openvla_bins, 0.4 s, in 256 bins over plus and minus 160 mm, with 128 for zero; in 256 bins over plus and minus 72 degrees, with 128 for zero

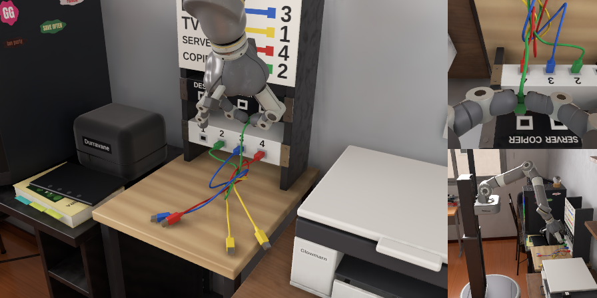R 50 -55 828, 22 63 75, -84 -27 47, 7, tips 0 -17 158, 30 94 176, 0 12 161, -30 95 177. Camera 495, 0 -90 -44

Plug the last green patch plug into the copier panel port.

132 122 138 128 125 126 0 128 128 128 128 128 128 128 128 128 128 128 128
